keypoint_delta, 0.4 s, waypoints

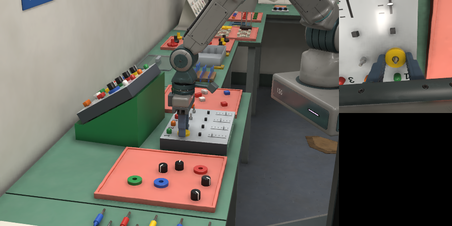R 42 586 1330, 0 100 0, -21 0 -98, 36. Base. Camera 1420, 0 37 93, 100 0 0

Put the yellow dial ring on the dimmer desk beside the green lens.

R501501500501501516495501485 B500500501
